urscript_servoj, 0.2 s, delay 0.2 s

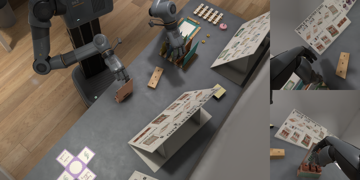R joints 20 31 -61 126 -30 -83 81, 496 -14 112, 50 11 -86, 86 -13 49, 0, tips 21 52 117, 25 65 126, 6 44 75, -13 41 67. L joints 48 99 -54 138 57 -57 66, 517 256 171, 0 1 -100, -100 2 0, 53, tips 17 -12 123, 27 -82 125, 6 -82 125, -16 -81 121. Torso joints 656. Camera 1075 -305 1195, -40 24 -88, 52 85 0
servoj([0.3518, 0.5358, -1.0609, 2.2040, -0.5320, -1.4484, 1.4102]) # right
rq_move(255) # right
set_thumb([0.021, 0.052, 0.117]) # right
set_index([0.025, 0.065, 0.126]) # right
set_middle([0.006, 0.044, 0.075]) # right
set_ring([-0.013, 0.041, 0.067]) # right
servoj([0.8420, 1.7225, -0.9423, 2.4131, 1.0003, -1.0020, 1.1595]) # left
rq_move(114) # left
set_thumb([0.017, -0.012, 0.123]) # left
set_index([0.027, -0.082, 0.125]) # left
set_middle([0.006, -0.082, 0.125]) # left
set_ring([-0.016, -0.081, 0.121]) # left
set_torso([0.656])

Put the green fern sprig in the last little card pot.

servoj([0.3548, 0.5313, -1.0692, 2.1712, -0.5535, -1.4350, 1.4223]) # right
set_thumb([0.022, 0.053, 0.116]) # right
rq_move(113) # left
set_index([0.026, -0.082, 0.125]) # left
set_ring([-0.015, -0.082, 0.121]) # left
